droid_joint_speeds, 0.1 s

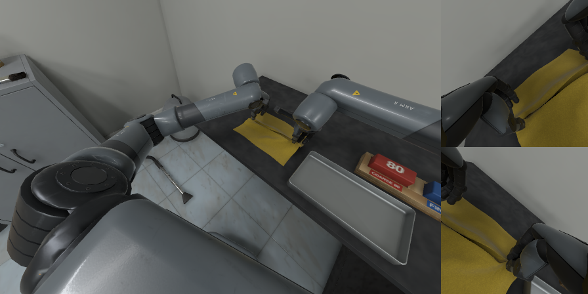R joints 81 51 -74 98 -127 84 -92, 587 -71 47, 2 -2 -100, 94 -35 2, 0, tips 17 30 123, 23 45 123, 6 45 124, -13 47 121. L joints 47 43 -42 101 44 -72 33, 653 110 48, 1 1 -100, -94 35 0, 33, tips 17 -21 124, 26 -71 125, 6 -70 125, -15 -71 121. Torso joints 532. Base. Camera 117 33 479, 55 27 -79, 44 -90 0

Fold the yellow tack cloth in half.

[0.01, -0.03, 0.00, -0.01, 0.00, 0.01, 0.01, 1.00, 0.000, 0.000, 0.000, 0.000, 0.000, 0.000, 0.000, 0.000, 0.000, 0.000, 0.000, 0.000, 0.02, 0.00, 0.00, -0.01, 0.04, -0.04, -0.01, 0.60, 0.000, 0.000, 0.000, 0.000, 0.000, 0.000, 0.000, 0.000, 0.000, 0.000, 0.000, 0.000, 0.000, 0.000, 0.000, 0.00]
